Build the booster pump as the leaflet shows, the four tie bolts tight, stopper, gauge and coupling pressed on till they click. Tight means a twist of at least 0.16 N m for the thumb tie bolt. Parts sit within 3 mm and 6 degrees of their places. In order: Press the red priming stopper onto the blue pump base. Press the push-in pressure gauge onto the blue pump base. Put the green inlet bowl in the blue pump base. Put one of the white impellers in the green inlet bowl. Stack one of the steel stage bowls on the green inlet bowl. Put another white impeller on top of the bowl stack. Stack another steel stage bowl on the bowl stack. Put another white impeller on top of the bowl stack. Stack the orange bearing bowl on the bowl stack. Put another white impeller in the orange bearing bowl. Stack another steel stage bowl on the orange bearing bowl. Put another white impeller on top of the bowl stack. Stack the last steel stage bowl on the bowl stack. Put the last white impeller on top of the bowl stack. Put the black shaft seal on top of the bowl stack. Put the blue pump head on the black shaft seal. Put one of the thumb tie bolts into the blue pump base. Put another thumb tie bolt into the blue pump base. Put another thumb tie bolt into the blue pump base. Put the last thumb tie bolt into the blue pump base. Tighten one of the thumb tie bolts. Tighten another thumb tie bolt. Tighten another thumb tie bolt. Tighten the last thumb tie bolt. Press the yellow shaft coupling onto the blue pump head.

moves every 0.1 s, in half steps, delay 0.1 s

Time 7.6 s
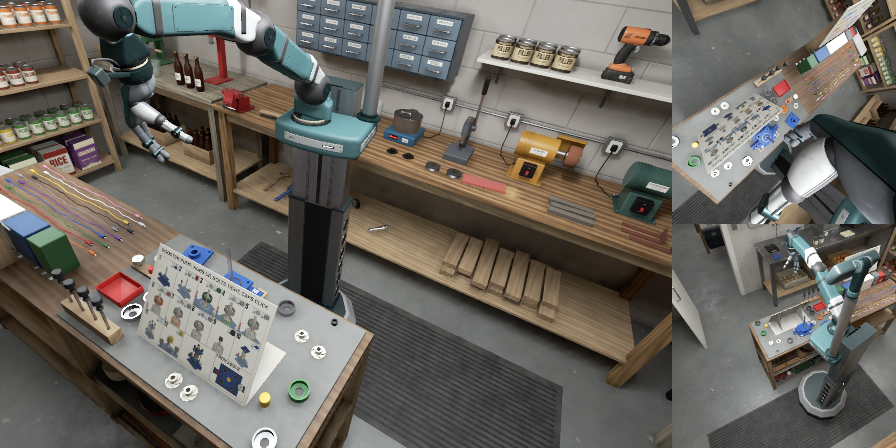C538 R427588414564577493432561542096t515488623i521606624m504606625e456547487

R500552502e500540502
R500550502e500542500
R500546500e500544500
R502544500e500542500
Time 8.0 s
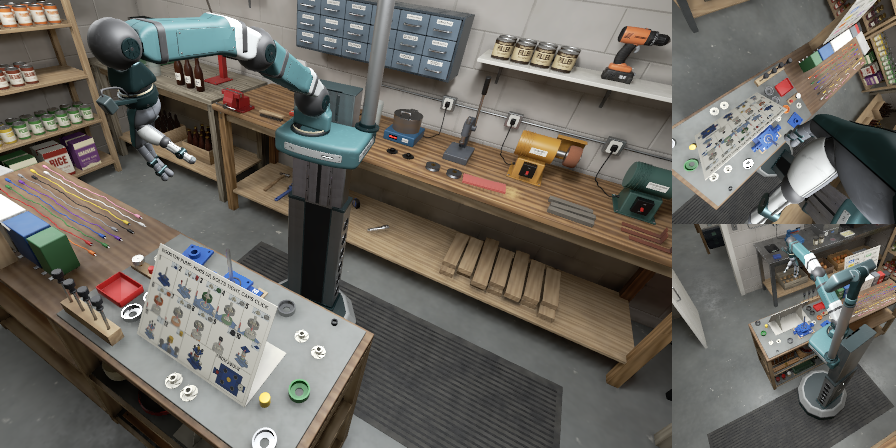C538 R427599414564577493432561542096t515488623i521606624m504606625e456556487

R502546500e500544500
R500546500e500546500
R500544500e498544500
R500542502e500542500
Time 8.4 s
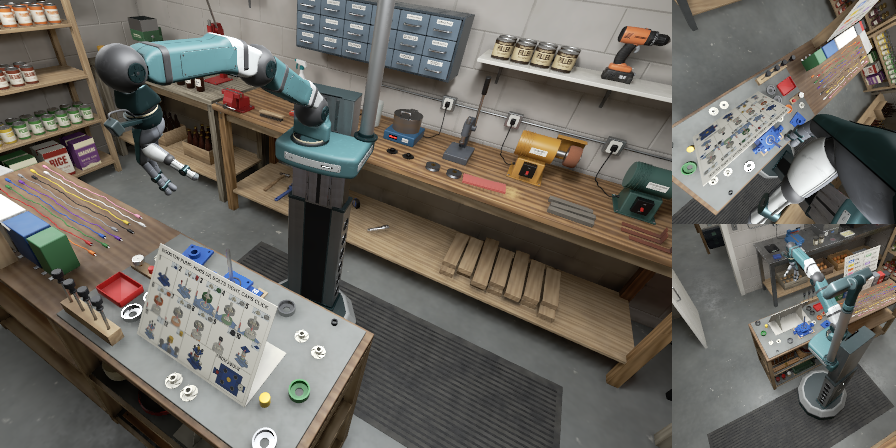C538 R427608414564577493432561542096t515488623i521606624m504606625e456565487

R500544502e500542500
R500544502e500542500
R500542500e500544498
R502544500e500542500
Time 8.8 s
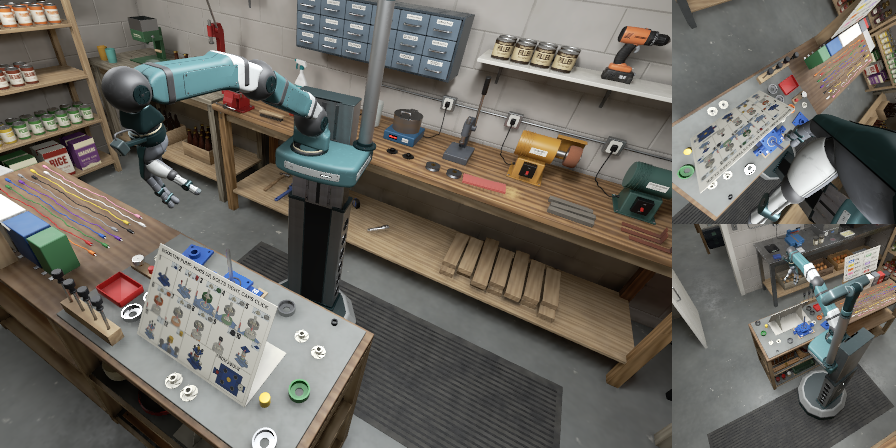C538 R427617414564577493432561542096t515488623i521606624m504606625e456574487

R502546500e500544500
R500546500e500544500
R500544500e500542500
R500542502e500542500
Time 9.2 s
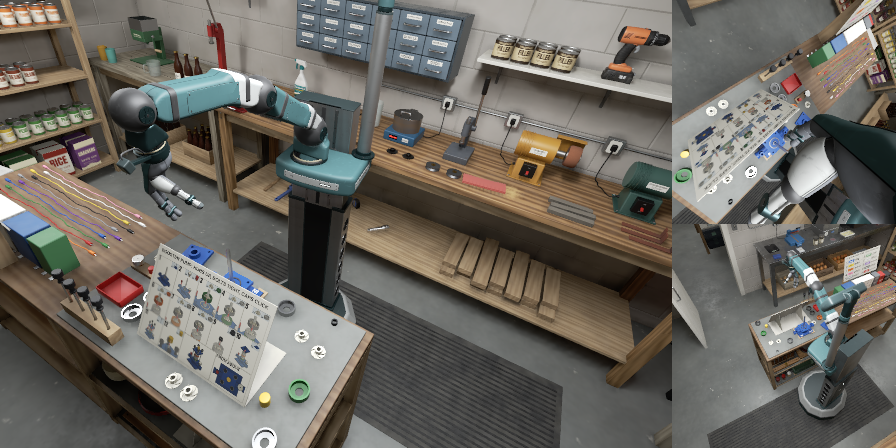C538 R427626414564577493432561542096t515488623i521606624m504606625e456583487

R500542502e500544500
R500544500e500544500
R500546500e500540500
R502542500e500540500
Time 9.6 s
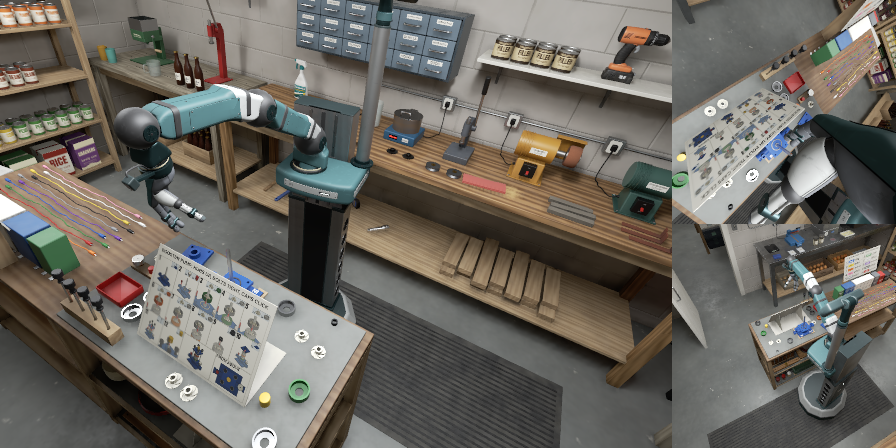C538 R427635414564577493432561542096t515488623i521606624m504606625e456592487

R501542502e500542500
R500544502e500544500
R500548500e500544500
R500544500e500544498
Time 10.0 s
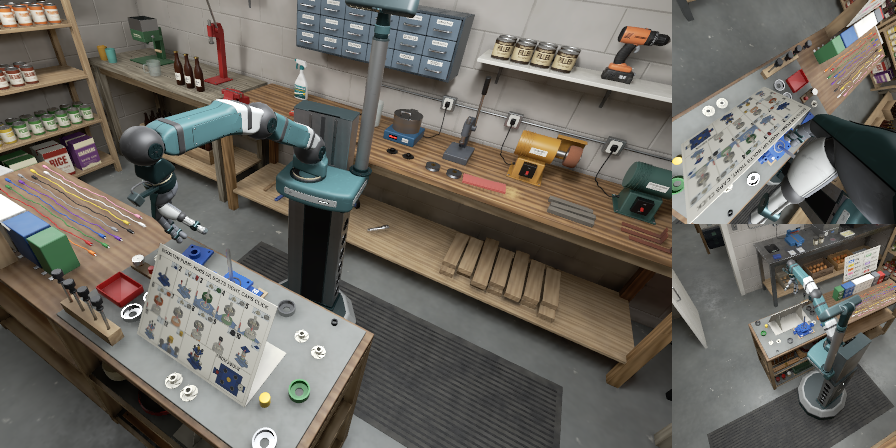C538 R427644414564577493432561542096t515488623i521606624m504606625e456601487

R502546500e500544500
R500544500e500544500
R500540500e499544498
R500532502e499546498
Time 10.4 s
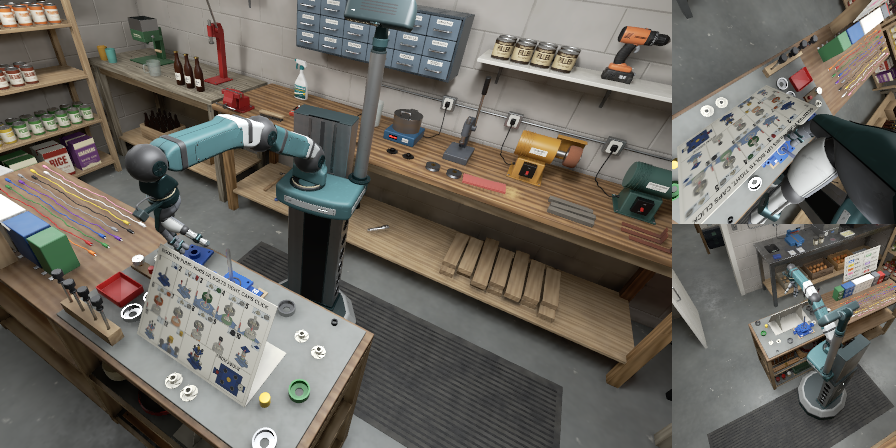C538 R427653414564577493432561542096t515488623i521606624m504606625e456610487

R500524502e499538498
R500516500e499520498
Re500506498
hold
